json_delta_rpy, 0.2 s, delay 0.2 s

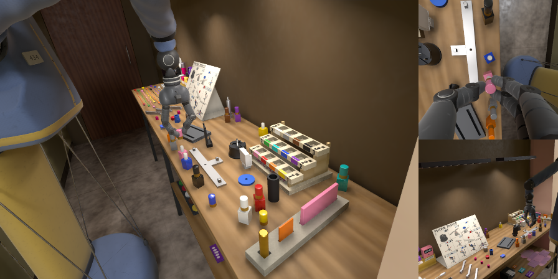R 578 -79 959, -4 -2 -100, -99 -16 4, 8, tips 0 -15 175, 15 15 177, -15 14 177. Base. Camera 639 -931 1323, 5 89 -45, 98 -12 -13

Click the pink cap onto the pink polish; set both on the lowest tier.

{"arm": {"position": {"x": -0.1, "y": -0.2, "z": -6.0}, "grip": 0.00}}
